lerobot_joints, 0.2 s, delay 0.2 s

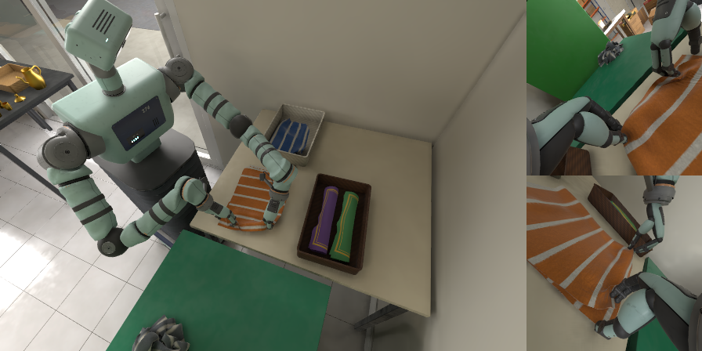R joints 45 28 -47 113 50 -107 87, 476 -44 15, -4 -1 -100, 98 21 -4, 42, tips 13 12 104, 17 66 105, 3 67 105. L joints 70 15 -25 50 92 -87 -28, 636 22 47, 1 -3 -100, -21 98 -3, 0, tips 13 -31 106, 17 -43 106, 5 -43 107. Torso joints 176. Base. Camera 880 -287 838, -39 47 -79, 82 56 -7
{"right_j1.pos": 45.0, "right_j2.pos": 27.5, "right_j3.pos": -47.1, "right_j4.pos": 113.4, "right_j5.pos": 50.0, "right_j6.pos": -107.4, "right_j7.pos": 87.3, "right_grip.pos": 52, "right_thumb_x.pos": 13.0, "right_thumb_y.pos": 12.2, "right_thumb_z.pos": 104.4, "right_index_x.pos": 17.4, "right_index_y.pos": 66.4, "right_index_z.pos": 104.8, "right_middle_x.pos": 3.3, "right_middle_y.pos": 66.5, "right_middle_z.pos": 105.2, "left_j1.pos": 69.7, "left_j2.pos": 15.5, "left_j3.pos": -24.7, "left_j4.pos": 50.1, "left_j5.pos": 91.7, "left_j6.pos": -86.7, "left_j7.pos": -28.2, "left_grip.pos": 0, "left_thumb_x.pos": 13.2, "left_thumb_y.pos": -30.9, "left_thumb_z.pos": 106.0, "left_index_x.pos": 17.0, "left_index_y.pos": -43.4, "left_index_z.pos": 105.8, "left_middle_x.pos": 5.3, "left_middle_y.pos": -42.8, "left_middle_z.pos": 107.2, "t1.pos": 175.9, "forward.pos": 0.0, "left.pos": 0.0, "turn_left.pos": 0.0}

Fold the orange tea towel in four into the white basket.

{"right_j1.pos": 42.2, "right_j2.pos": 28.2, "right_j3.pos": -47.4, "right_j4.pos": 117.9, "right_j5.pos": 49.8, "right_j6.pos": -110.3, "right_j7.pos": 89.4, "right_grip.pos": 52, "right_thumb_x.pos": 13.6, "right_thumb_y.pos": 12.0, "right_thumb_z.pos": 104.8, "right_index_x.pos": 17.2, "right_index_y.pos": 67.0, "right_index_z.pos": 105.2, "right_middle_x.pos": 3.5, "right_middle_y.pos": 66.0, "right_middle_z.pos": 104.7, "left_j1.pos": 69.7, "left_j2.pos": 15.5, "left_j3.pos": -24.7, "left_j4.pos": 50.0, "left_j5.pos": 91.7, "left_j6.pos": -86.7, "left_j7.pos": -28.2, "left_grip.pos": 0, "left_thumb_x.pos": 15.0, "left_thumb_y.pos": -57.8, "left_thumb_z.pos": 94.9, "left_index_x.pos": 16.3, "left_index_y.pos": -28.3, "left_index_z.pos": 98.9, "left_middle_x.pos": 4.1, "left_middle_y.pos": -31.2, "left_middle_z.pos": 100.7, "t1.pos": 175.8, "forward.pos": 0.1, "left.pos": 0.0, "turn_left.pos": 0.0}
